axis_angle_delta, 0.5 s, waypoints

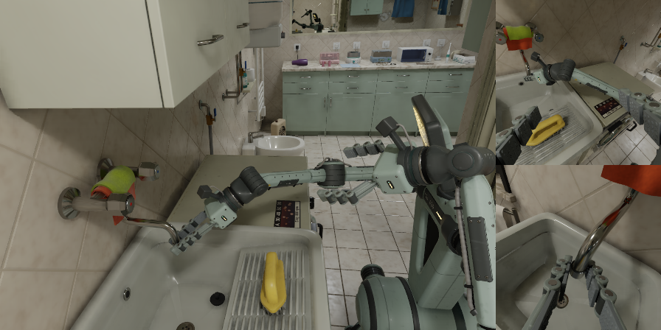R 802 240 1003, 75 37 -54, 44 -90 0, 23. L 438 238 1211, 72 -56 -40, -45 -82 34, 116. Camera 516 842 1532, 15 -88 -45, -99 -14 -5

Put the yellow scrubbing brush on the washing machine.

right position: -0.2 0.1 0.1; rotation: 0.03 0.22 0.98 0.2; gripper: 4.0
left position: 0.0 0.0 0.0
